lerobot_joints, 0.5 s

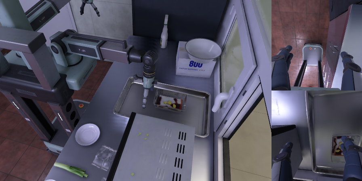R joints 102 98 142 -7 -96 -103, -94 -718 999, -12 -1 -99, 99 0 -12, 126, tips 0 -75 146, 12 74 147, -12 74 146. L joints -26 107 166 0 -108 116, 552 -75 1100, 0 0 -100, 0 -100 0, 126, tips 0 75 145, 12 -74 147, -12 -74 147. Torso joints 658. Camera -733 -853 1776, 64 20 -74, 28 -96 -2
{"right_j1.pos": 101.7, "right_j2.pos": 97.6, "right_j3.pos": 141.5, "right_j4.pos": -7.0, "right_j5.pos": -95.6, "right_j6.pos": -102.6, "right_grip.pos": 100, "right_thumb_x.pos": 0.0, "right_thumb_y.pos": -75.3, "right_thumb_z.pos": 145.7, "right_index_x.pos": 11.5, "right_index_y.pos": 74.0, "right_index_z.pos": 146.7, "right_middle_x.pos": -11.5, "right_middle_y.pos": 73.7, "right_middle_z.pos": 146.5, "left_j1.pos": -25.9, "left_j2.pos": 107.5, "left_j3.pos": 166.0, "left_j4.pos": -0.1, "left_j5.pos": -107.5, "left_j6.pos": 115.8, "left_grip.pos": 100, "left_thumb_x.pos": 0.0, "left_thumb_y.pos": 75.2, "left_thumb_z.pos": 145.4, "left_index_x.pos": 11.5, "left_index_y.pos": -74.1, "left_index_z.pos": 146.5, "left_middle_x.pos": -11.5, "left_middle_y.pos": -74.1, "left_middle_z.pos": 146.5, "t1.pos": 658.0}

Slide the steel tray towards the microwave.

{"right_j1.pos": 100.4, "right_j2.pos": 100.6, "right_j3.pos": 105.2, "right_j4.pos": -4.0, "right_j5.pos": -99.7, "right_j6.pos": -101.1, "right_grip.pos": 100, "right_thumb_x.pos": 0.0, "right_thumb_y.pos": -75.2, "right_thumb_z.pos": 145.8, "right_index_x.pos": 11.5, "right_index_y.pos": 73.6, "right_index_z.pos": 146.5, "right_middle_x.pos": -11.5, "right_middle_y.pos": 73.2, "right_middle_z.pos": 146.3, "left_j1.pos": -25.9, "left_j2.pos": 107.5, "left_j3.pos": 165.9, "left_j4.pos": 0.0, "left_j5.pos": -107.5, "left_j6.pos": 115.8, "left_grip.pos": 100, "left_thumb_x.pos": 0.0, "left_thumb_y.pos": 75.2, "left_thumb_z.pos": 145.4, "left_index_x.pos": 11.5, "left_index_y.pos": -74.1, "left_index_z.pos": 146.5, "left_middle_x.pos": -11.5, "left_middle_y.pos": -74.1, "left_middle_z.pos": 146.5, "t1.pos": 658.0}
